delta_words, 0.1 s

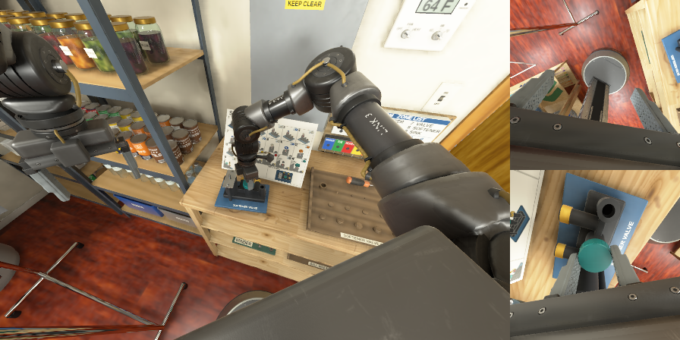R -28 560 435, 0 100 0, 35 0 -94, 44. L -316 279 217, -7 99 -13, 82 13 56, 110. Head -20 48. Camera 1510, 0 74 67, 100 0 0

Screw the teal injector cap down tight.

R right 0 cw 26 close 7 L right 0
